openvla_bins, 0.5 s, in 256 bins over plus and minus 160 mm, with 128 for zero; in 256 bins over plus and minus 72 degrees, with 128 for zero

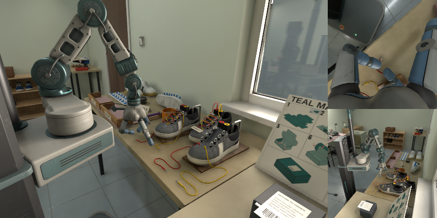R -133 126 889, 0 94 35, 77 -23 60, 13, tips 0 -16 127, 125 0 137, 0 16 127, -123 0 139. Base. Camera 456, 0 -94 -35

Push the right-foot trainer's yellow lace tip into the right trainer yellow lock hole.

148 96 102 127 203 156 21 128 128 128 128 128 128 128 128 128 128 128 128 128 128 128
